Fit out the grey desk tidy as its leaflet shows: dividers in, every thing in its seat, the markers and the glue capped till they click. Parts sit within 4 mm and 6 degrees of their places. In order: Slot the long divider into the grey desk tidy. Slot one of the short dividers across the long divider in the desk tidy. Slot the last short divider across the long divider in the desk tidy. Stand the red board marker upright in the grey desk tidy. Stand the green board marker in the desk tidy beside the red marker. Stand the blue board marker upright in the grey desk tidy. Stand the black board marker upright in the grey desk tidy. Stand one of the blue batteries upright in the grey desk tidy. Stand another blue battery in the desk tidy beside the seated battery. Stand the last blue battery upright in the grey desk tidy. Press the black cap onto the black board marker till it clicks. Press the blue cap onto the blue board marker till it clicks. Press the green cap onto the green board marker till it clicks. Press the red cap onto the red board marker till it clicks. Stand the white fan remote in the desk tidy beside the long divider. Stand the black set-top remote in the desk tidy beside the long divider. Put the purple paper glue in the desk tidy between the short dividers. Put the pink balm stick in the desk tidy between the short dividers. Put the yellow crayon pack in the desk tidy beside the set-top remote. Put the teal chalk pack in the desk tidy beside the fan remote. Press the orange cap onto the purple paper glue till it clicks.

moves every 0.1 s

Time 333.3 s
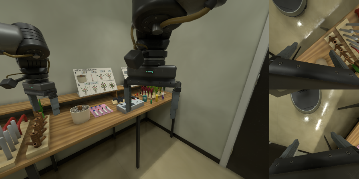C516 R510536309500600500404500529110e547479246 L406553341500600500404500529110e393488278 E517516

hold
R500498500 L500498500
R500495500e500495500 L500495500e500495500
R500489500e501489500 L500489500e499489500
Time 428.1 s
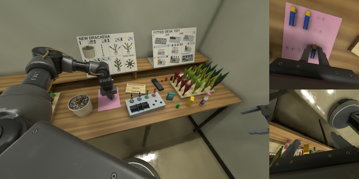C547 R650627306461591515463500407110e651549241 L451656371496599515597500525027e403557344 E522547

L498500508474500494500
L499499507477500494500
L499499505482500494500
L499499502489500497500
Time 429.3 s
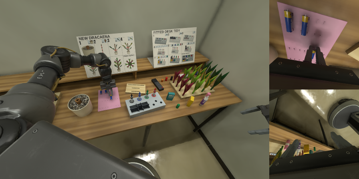C547 R650627306461591515463500407110e651549240 L450652374505598480597500525012e410557347 E522547

L520459499508504495500e486474495
L535454498514508492500
L547457497519510490500
L556459496522512488500
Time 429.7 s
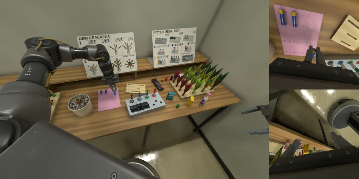C547 R650627306461591515463500407110e651549241 L463636374513599497598487514012e405547345 E522547

L559461495523512487500
L560463493524512488500
L560465490524512488500e514490504
L562469486524512489500e521492507
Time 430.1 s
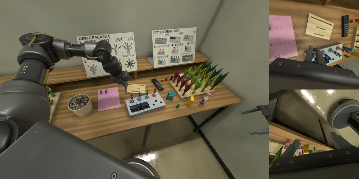C547 R650627306461591515463500407110e651549241 L483622372529593523596472494012e406543345 E522547

L563476482523511489500e530499510
L564486479524511490500e539507512
L565495479525511490500e549515514
L564506482527510492500
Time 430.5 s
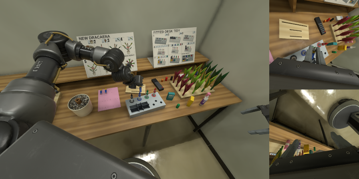C547 R650627306461591515463500407110e651549241 L512614363548574548587465465012e422545350 E522547

L561513486528507495500
L554518488526502499500
L548519490524499502500
L541518489520498503500e593525484
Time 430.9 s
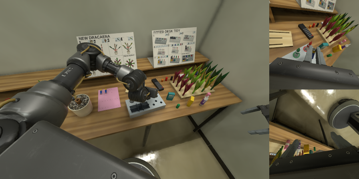C547 R650627306461591515463500407110e651549240 L535620358553552567584478450012e451557351 E522547

L528515491514498504500e592501477
L520513490507498504500e599466465
Re500500500 L511509499506496505500e601446451
L507506504507494505500e582461448
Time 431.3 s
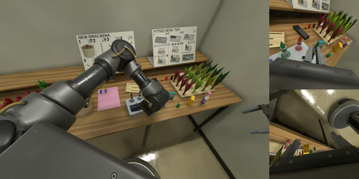C547 R650626306461591515463500407110e651548240 L544625353550545574585489449012e489548338 E522547

L508503504507494504500e558483456
L508509500506495504500e544502462
L507512501505496503500e533509470
L506518500504497503500
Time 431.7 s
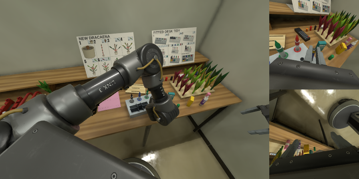C547 R650627306461591515463500407110e651549241 L548629354543540581589498454012e509546323 E522547

L504515499
L501508500501499501500
hold
hold
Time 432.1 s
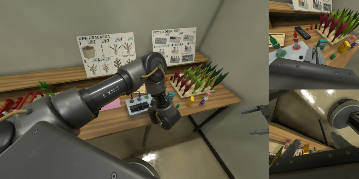C547 R650627306461591515463500407110e651549241 L549633354541539582589500455012e511551321 E522547

hold
hold
L500499501 B499500500
L501499503 B497500500
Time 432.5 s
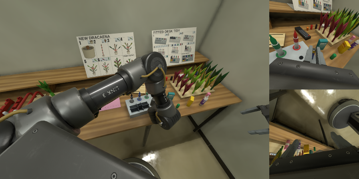C547 R650628306461591515463500407110e651549241 L549633354541539582589500455012e511551321 E522547

L502499505 B494500500
L502500507 B492500500
L503499508 B490500500
L503500510 B489500500
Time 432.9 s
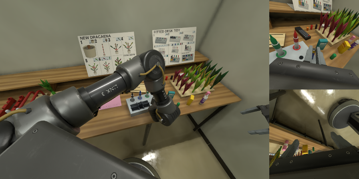C547 R650627306461591515463500407110e651549241 L550633357541539582589500455012e510550323 E522547

L504500512 B488500500
L505500513 B486500500
L506499514 B485500501
L506499514 B484500501
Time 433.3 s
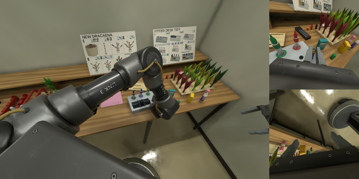C547 R650627306461591515463500407110e652549241 L552633363541539582590500455012e508548325 E522547

L505499515 B484500500
L505500516 B483500500
L506499516 B483500500
L507499515 B483500500
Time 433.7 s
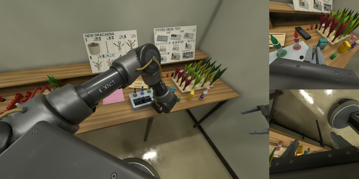C547 R650627306461591515463500407110e652549241 L555633369541539582589500455012e506546327 E522547

L506499515e496498504 B484500500
L505500514e495501506 B485500500
L505500513e492502508 B486500500
L505500513e495502506 B486500500
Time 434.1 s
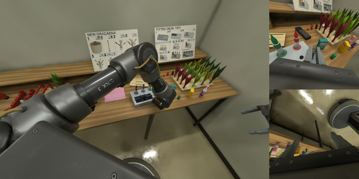C547 R650627306461591515463500407110e651549241 L557633374541539582590500455012e504546328 E522547

L504500511e496501504 B488500501
L503500509500500500500e496502504 B490500501
L503500508e496502504 B492500500
L502500507e496502504 B493500500
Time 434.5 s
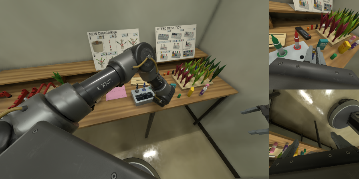C547 R650627306461591515463500407110e651549241 L559633379541539582590500456012e502547330 E522547

L502500504e498500501 B495500500
L501499502
hold
hold
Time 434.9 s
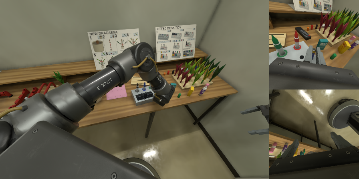C547 R650627306461591516463500407110e651549241 L559633380541539582590500455012e502547330 E522547

hold
hold
hold
L500501500
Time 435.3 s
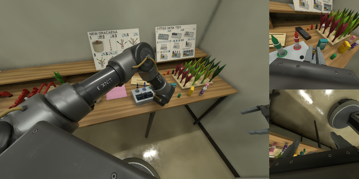C547 R650627306461591515463500407110e651549241 L559633380541539582590500455012e502547330 E522547

L501503500e497505503
L501504500e495507505
L501503501e493506505
L500502502e494505505
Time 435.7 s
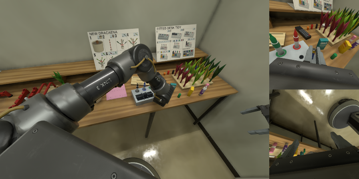C547 R650628306461591515463500407110e651549241 L559634380541539582590500456012e500549331 E522547

L501501502e495504504
L501501501501500499500e495506504
L500501500503500498500e496509504
L499502499505500497500e496513504
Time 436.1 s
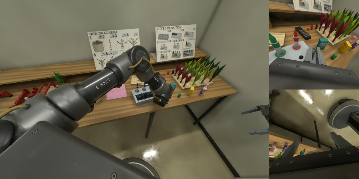C547 R650627306461591516463500407110e651549241 L560635380541537583590500456012e498551333 E522547

L499503498506500497500
L499503497507500497500e497517503
L498503496507500497500
L498503497506500497500e495516502
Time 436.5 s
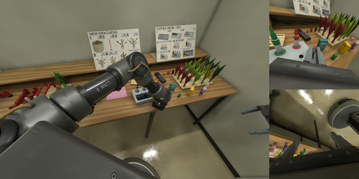C547 R650628306461591515463500407110e651549241 L559636379543527586590500456012e497558334 E522547

L498503498506500497500
L498504498505500497500
L499504498e498510499
L500505499501500499500e496508502
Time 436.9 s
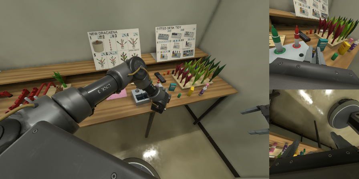C547 R650627306461591515463500407110e651549241 L559638378543521588590500456012e496562334 E522547

L500506500e496506503
L500506500e498505501
L499505500e498505499
L499506499e498505501
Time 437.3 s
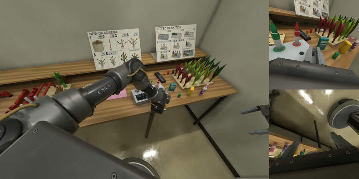C547 R650627306461591515463500407110e651549241 L559640378543521588590500456012e495565334 E522547

L500505500e496506501
L500506500e497506501
L500505500e498505500
L500506500e499505500
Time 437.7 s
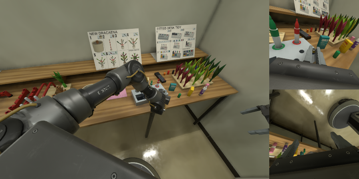C547 R650627306461591515463500407110e651549241 L559642378543521588590500456012e494567335 E522547

hold
hold
L500500500
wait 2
L500500500500500500510
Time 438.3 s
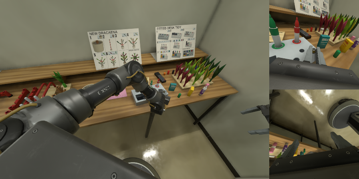C547 R650627306461591515463500407110e651549241 L559643378543521588590500456012e494568335 E522547

L500500500500500500506
hold
hold
L499498500
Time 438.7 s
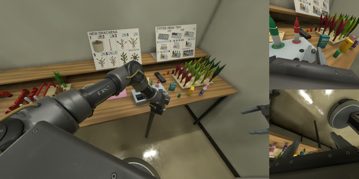C547 R650627306461591515463500407110e651549241 L559643378543521588590500456018e494568335 E522547

L499493500
L495483501499500500500
L487470503497499500500
L475461506493497500500
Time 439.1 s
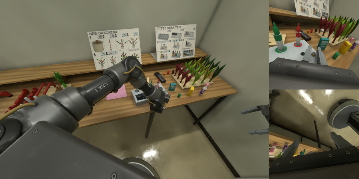C547 R650627306461591515463500407110e651549241 L556637378543523587590499456018e489563338 E522547

L461460510489496500500
L450465515486495500503
L443473520485495500500
L440481524485494500500e435473516
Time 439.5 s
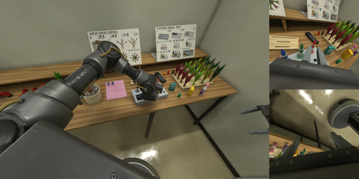C547 R650627306461591515463500407110e651549241 L538623384538538585592492463021e465552349 E522547

L440490526484493501500e441474510
L438498527483492501500e441479506
L438506526482491502500e445486502
L436512526482490503500e449492499
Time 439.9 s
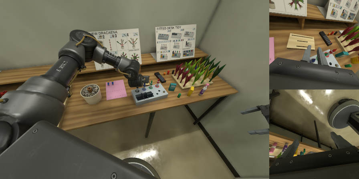C547 R650628306461591515463500407110e651549241 L517621393530554579595486473021e441544352 E522547

L438515524482490503503e455495497
L438519523481490503500e459499496
L439519521481490504500e468499496
L437520520481489504504e474500496
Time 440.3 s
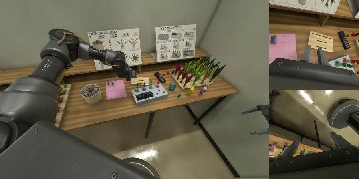C547 R650627306461591515463500407110e651549241 L489628403516576563599486492024e425543350 E522547

L437519519482488504500
L437519519482488504500
L437520517482489505500
L440523516482489505500
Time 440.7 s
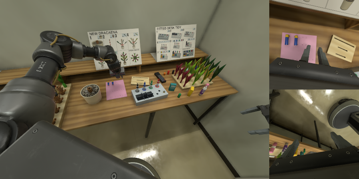C547 R650627306461591515463500407110e651549241 L464636411503590543599492511026e418545349 E522547

L446527514484490504500
L459529511488492503500
L474528506493495502500
L489520502497497502500
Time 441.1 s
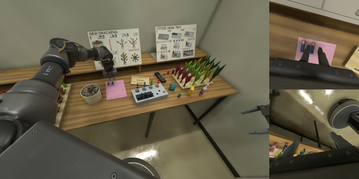C547 R650627306461591515463500407110e651549240 L446647415495596526597499523026e421552350 E522547

L496510500499499501500
hold
hold
hold
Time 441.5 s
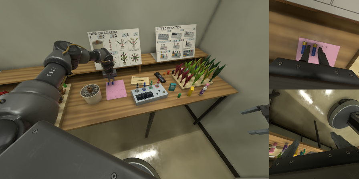C547 R650627306461591515463500407110e651549241 L445650415494597525597500524026e422554350 E522547

L502505500500499500500
L505510500
L504514499
L502513500
